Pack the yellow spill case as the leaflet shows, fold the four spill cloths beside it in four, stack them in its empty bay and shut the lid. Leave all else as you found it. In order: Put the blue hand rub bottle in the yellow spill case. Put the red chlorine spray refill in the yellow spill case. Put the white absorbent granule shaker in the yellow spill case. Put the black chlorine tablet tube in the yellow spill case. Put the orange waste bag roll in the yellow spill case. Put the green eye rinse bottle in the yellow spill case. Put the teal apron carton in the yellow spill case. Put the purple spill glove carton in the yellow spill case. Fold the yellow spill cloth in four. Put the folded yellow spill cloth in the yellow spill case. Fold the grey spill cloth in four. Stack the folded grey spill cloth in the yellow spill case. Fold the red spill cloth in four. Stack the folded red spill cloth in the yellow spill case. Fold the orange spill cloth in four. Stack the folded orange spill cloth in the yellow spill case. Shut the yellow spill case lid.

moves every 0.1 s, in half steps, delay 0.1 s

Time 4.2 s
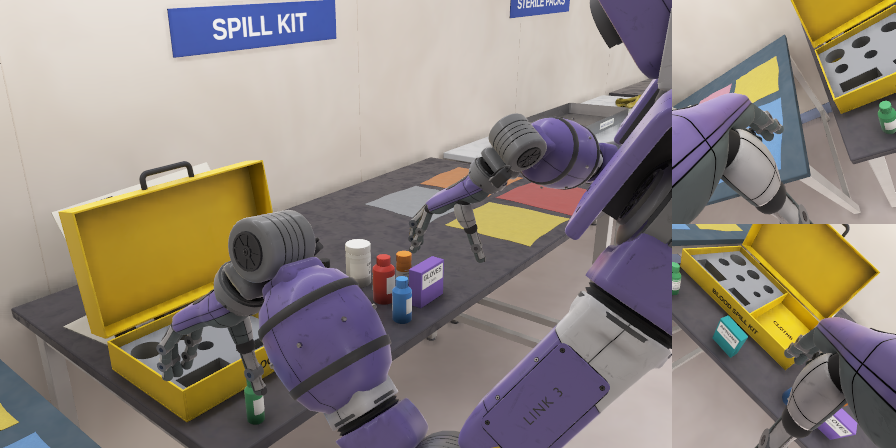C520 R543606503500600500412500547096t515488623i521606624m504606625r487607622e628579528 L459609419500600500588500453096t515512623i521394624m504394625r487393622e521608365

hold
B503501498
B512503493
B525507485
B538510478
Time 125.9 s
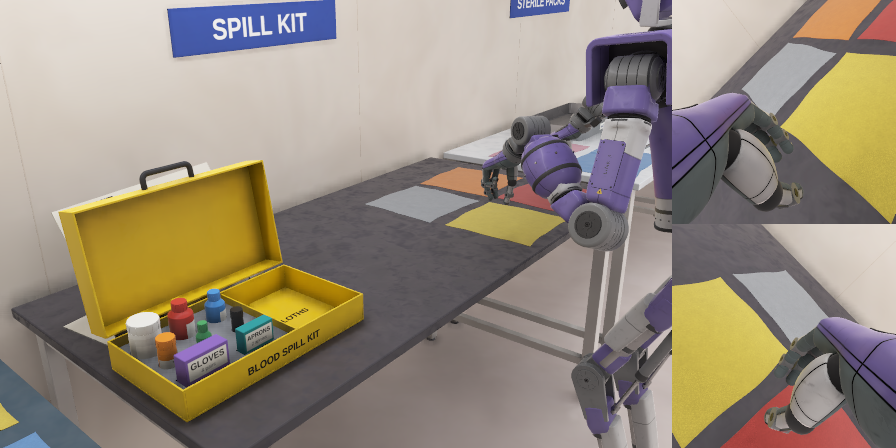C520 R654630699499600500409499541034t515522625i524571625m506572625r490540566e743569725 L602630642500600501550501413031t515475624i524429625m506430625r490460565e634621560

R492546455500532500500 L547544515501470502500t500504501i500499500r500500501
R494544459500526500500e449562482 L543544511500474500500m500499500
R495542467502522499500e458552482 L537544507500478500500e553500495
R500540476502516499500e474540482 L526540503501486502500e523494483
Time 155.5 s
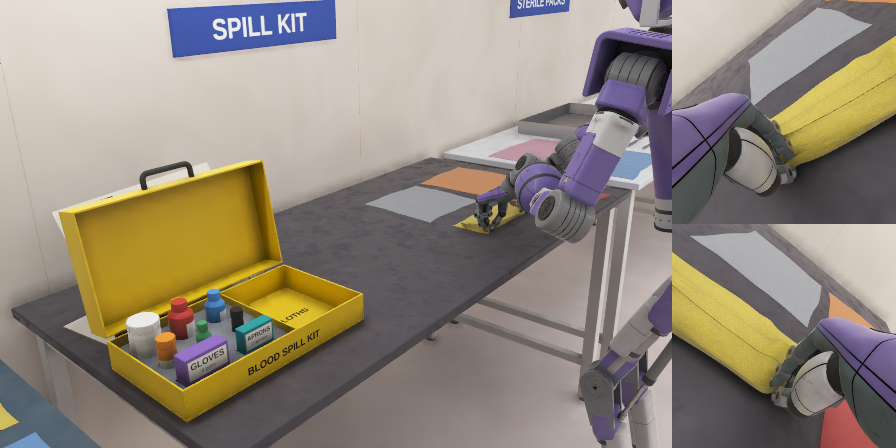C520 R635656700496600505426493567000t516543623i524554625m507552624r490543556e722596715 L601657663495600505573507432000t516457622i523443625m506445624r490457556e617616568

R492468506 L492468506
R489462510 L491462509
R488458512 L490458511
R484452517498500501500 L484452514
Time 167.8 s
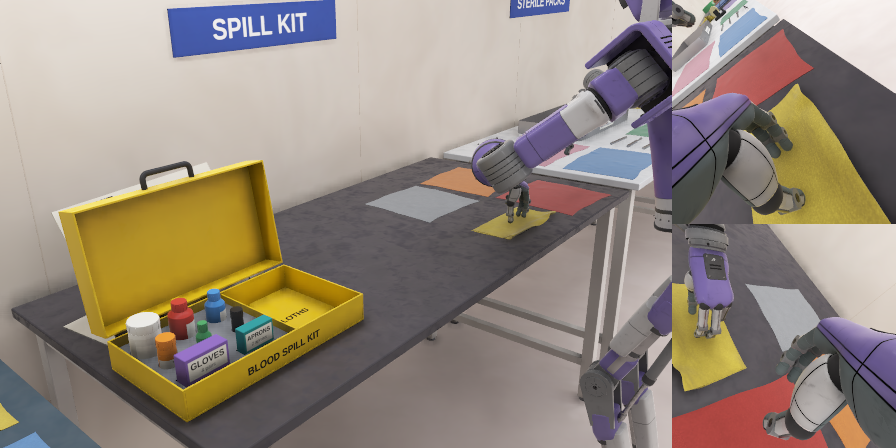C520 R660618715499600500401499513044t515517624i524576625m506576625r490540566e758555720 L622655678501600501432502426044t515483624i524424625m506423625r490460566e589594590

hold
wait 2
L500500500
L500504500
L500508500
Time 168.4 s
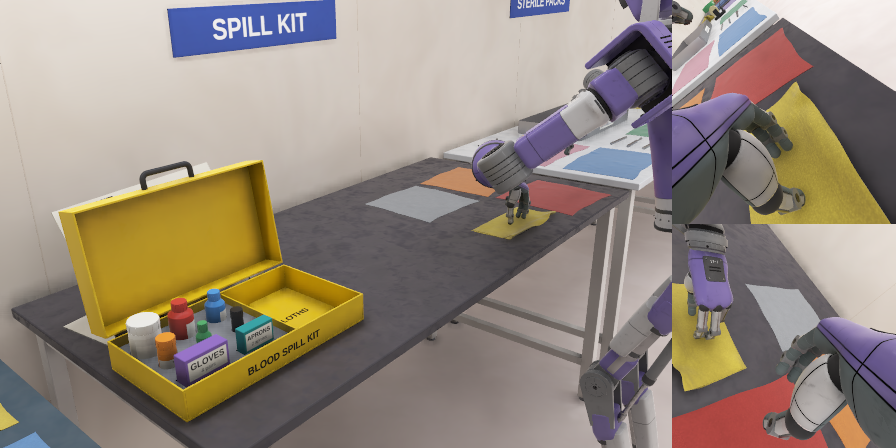C520 R660618715499600500401499513044t515517624i524576625m506576625r490540566e758555720 L622656678501600501432502426044t515483624i524424625m506423625r490460566e589594590

L500508500
L500508500
L500508500
L500510500t500496500i500501500
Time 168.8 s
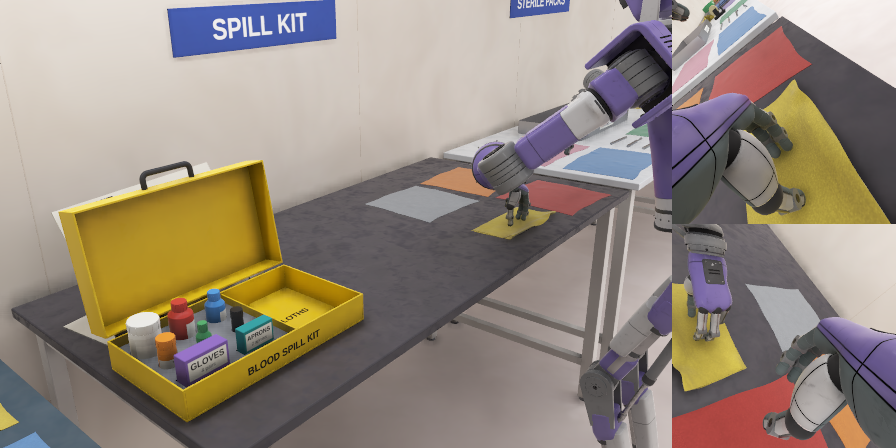C520 R660618715499600500401499513044t515517624i524576625m506576625r490540566e758555720 L622657678501600502432502426045t515483624i524424625m506423625r490460566e590595590

Lt501491499i500504500m500503500r500500499
Lt501485498i499506499m500505499r500500497
L502506499t501483497i499507499m500507499
Lt501481495i499510498m500509497r500500497
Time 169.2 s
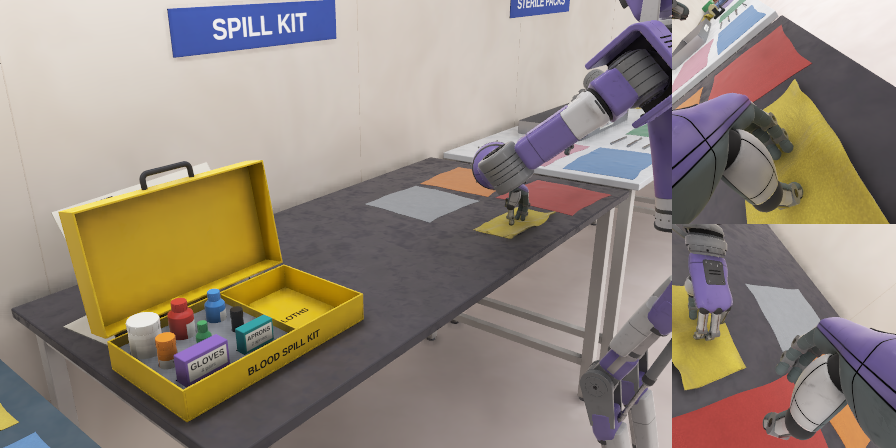C520 R660618715499600500401499513044t515517624i524576625m506576625r490540566e758555720 L622657678501600501432501426031t515474623i523427625m506427624r490460564e590595591

L499506498t501489498m500507499r500500497
Lr500500497
L499506498t500502502i500502501m500501501r500500497
Lt499505502r500499497
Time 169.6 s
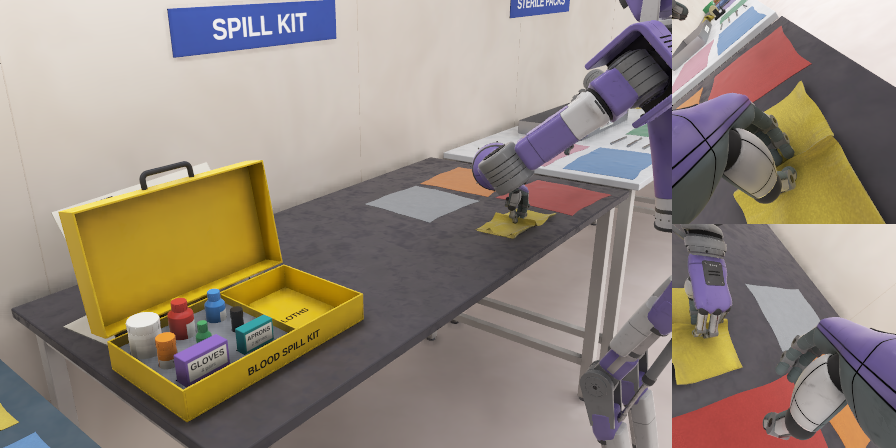C520 R660618715499600500401499513044t515517624i524576625m506576625r490540566e758555720 L623658678501600502432502426010t516460621i523435623m506435623r490460560e590595590

Lt499505502i500500501m500500501
L499508498t499504502r500499499
Lt500504501i501499501r500499501
Lm500499501r500500501
Lt500506501i501497501m500498501r500501504
Lt499508502i500496501m500498501r500501505
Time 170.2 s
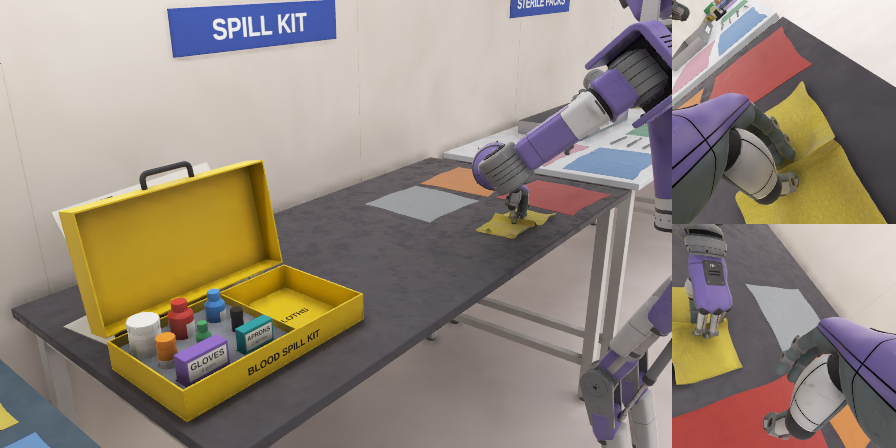C520 R660618715499600500401499513044t515517624i524576625m506576625r490540566e758555720 L623658678501600502432502426015t516466623i523437625m506435625r490458559e590595590

L498508496t499508502i500495501m500497501r500501506
Lt500509502
Lt500509501i501495500
L498508496t500509501i501496500m500498500
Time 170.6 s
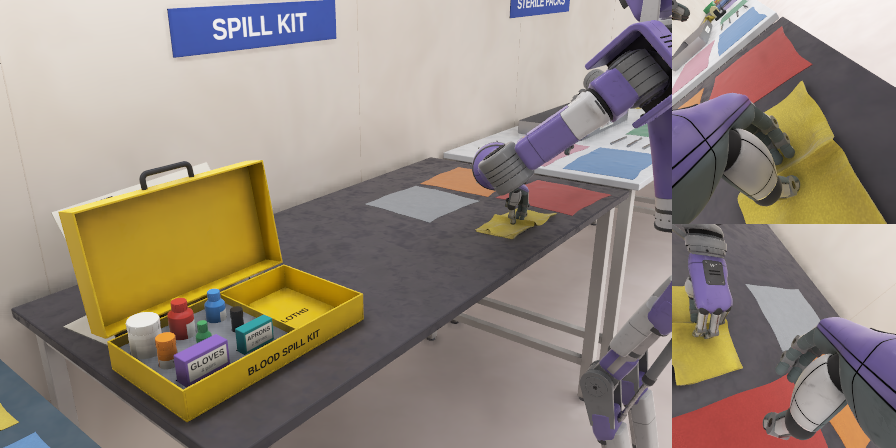C520 R660618715499600500401499513044t515517624i524576625m506576625r490540566e758555720 L623657678501600502432502426021t515469624i523434625m506433625r490460566e590595590

Lt500509501i501497501
L499506498t501501501m500501500
Lt501491498i499504499m500505498r500500499
L499508498t502481495i499508498m500509497r500500497
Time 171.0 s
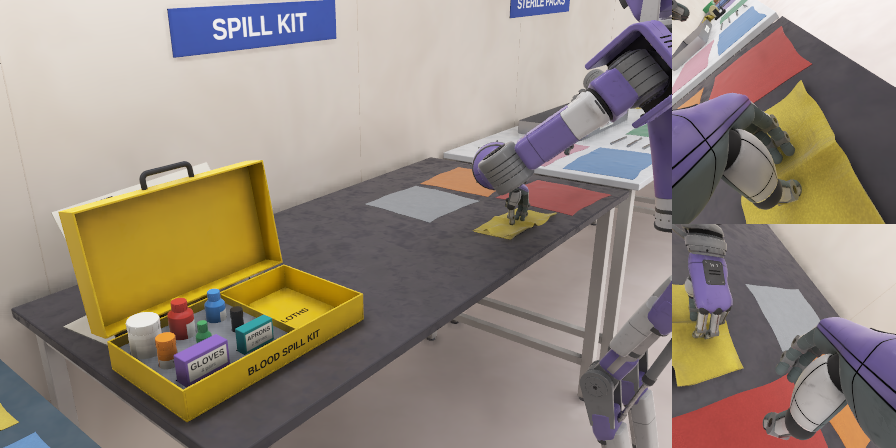C520 R660618715499600500401499513044t515517624i524576625m506576625r490540566e758555720 L623657678501600502432502426026t515473624i524431626m506432625r490460566e590595590

Lt502478493i499510497m500510497
Lt502480492i499510497m499509497r500500497
Lt502488495i499508498m499507498r500500497
L499506498t501492498i499506499m500505499
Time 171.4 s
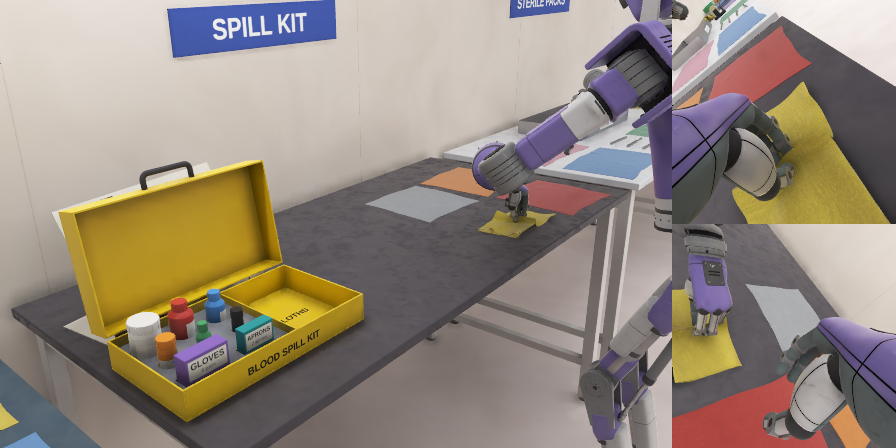C520 R660618715499600500401499513044t515517624i524576625m506576625r490540566e758555720 L623658678501600502432502426001t516455619i523438623m506441622r490460562e590595590

L499508498t501495499i499505499m500503499r500500497
Lt500498500i500504500m500502500
Lt500501501i500502500m500501500r500499497
Lt500502501m500501501
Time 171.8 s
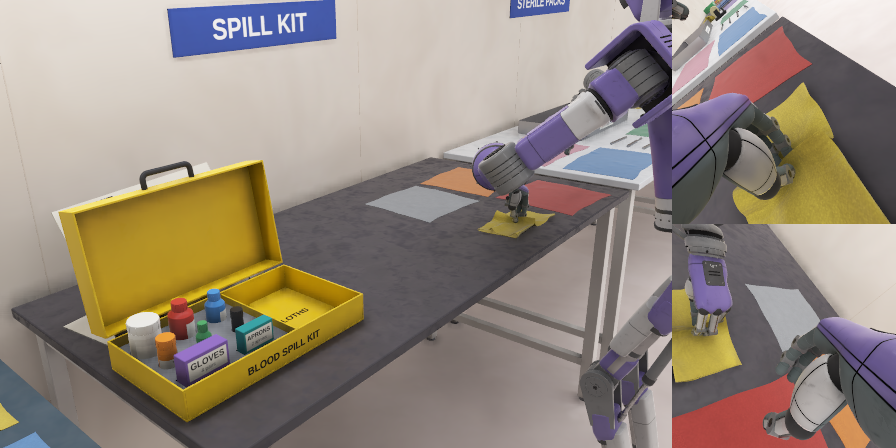C520 R660618715499600500401499513044t515517624i524576625m506576625r490540566e758555720 L623658678501600502432502426002t516457621i523439624m506442623r490460559e590595590

Lt500502501i500501500m500500501
Lt501497499i499503500m500502500r500498499
Lt501491497i499506499m500505498
L498508496t502484493i499509497m500508496
L498508496t503480491i498511496m500510495
Li498511496
Lt503480490m499510495
Li499512496m499511495
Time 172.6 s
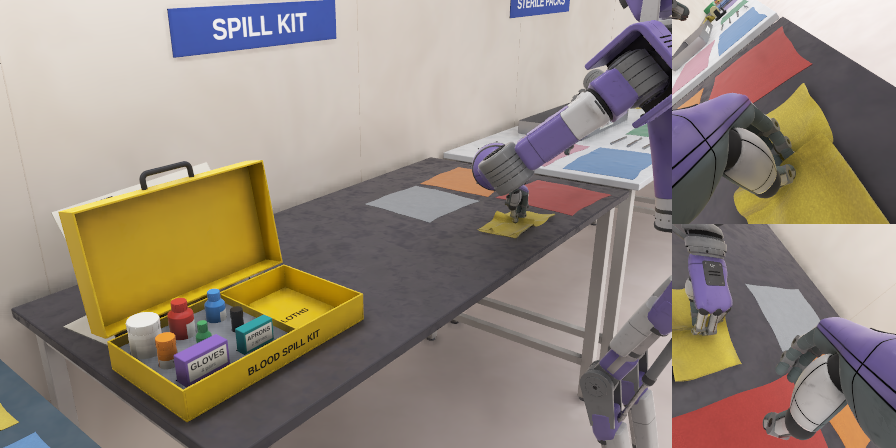C520 R660618715499600500401499513044t515517624i524576625m506576625r490540566e758555720 L623658678501600502432502426000t515457622i523441624m506443624r490457556e590595590

Lt503480490
hold
Lt503479490
Lm499511495
Li497512496
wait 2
Lt503478490
L500498500500500500500
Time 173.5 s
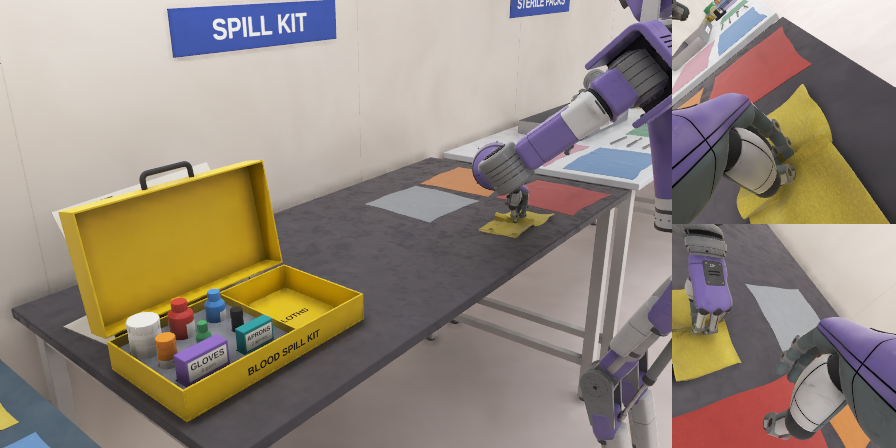C520 R660618715499600500401499513044t515517624i524576625m506576625r490540566e758555720 L623658678501600502432502426000t516457622i523442624m505445624r490457556e590595590

L499492498m501511495
L499484498498500501500t503478489i498512495
L499474498i498513495
L500466500t502477489m499512494
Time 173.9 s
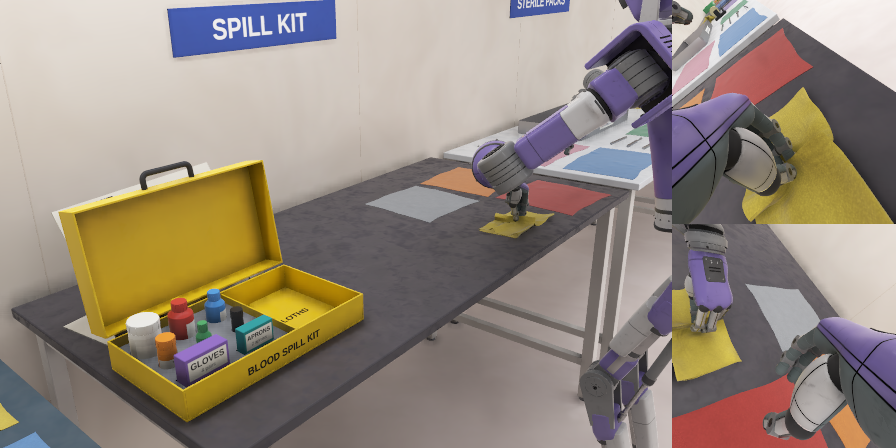C520 R660618715499600500401499513044t515517624i524576625m506576625r490540566e758555720 L623655678501600501432502426000t516457622i524442624m507444624r490457556e589595590

L498462501
L497456504
L495448504
L495444504i497513495
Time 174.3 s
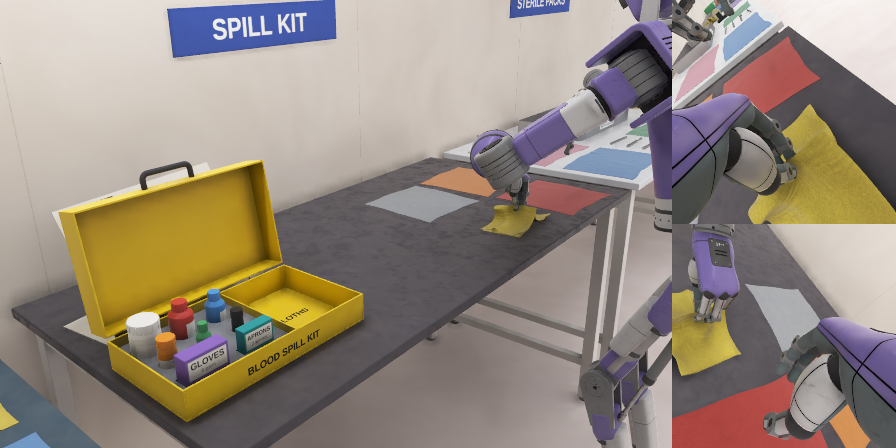C520 R660618715499600500401499513044t515517624i524576625m506576625r490540566e758555720 L622647678501600501432502426000t517457623i524443625m507444625r490457556e587592590

L495446504
L495444504
L491446504
L488446503t502476488
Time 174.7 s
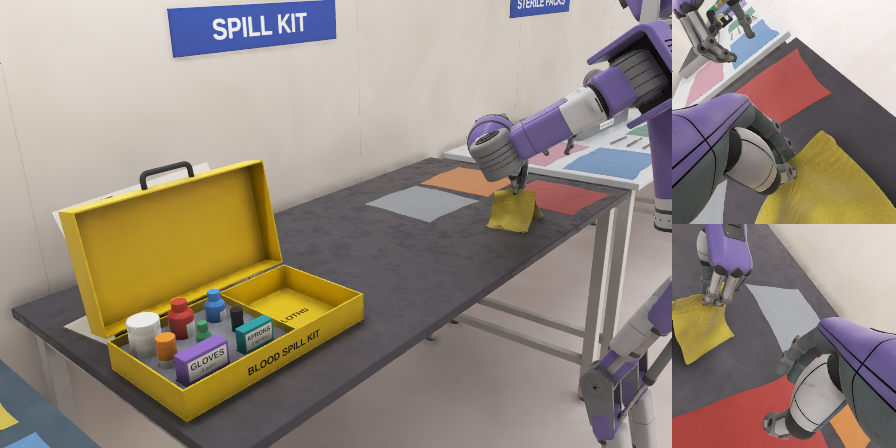C520 R660618715499600500401499513044t515517624i524576625m506576625r490540566e758555720 L621635679501600501432502426000t517457623i523443625m507444625r490457556e585588591

L486446504
L486450504
L486454502e486472504
L488464503
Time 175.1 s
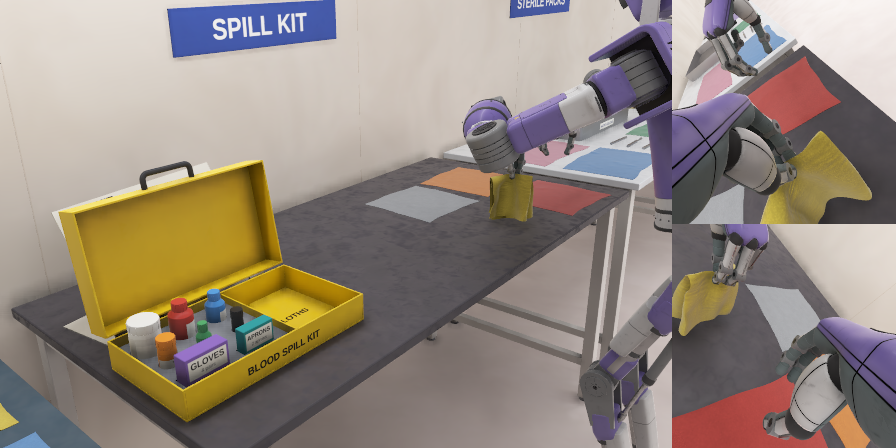C520 R660618715499600500401499513044t515517624i524576625m506576625r490540566e758555720 L618624680501600501432502426000t517457623i523443625m507444625r490457556e582583592

L492476502
L495486503
hold
hold
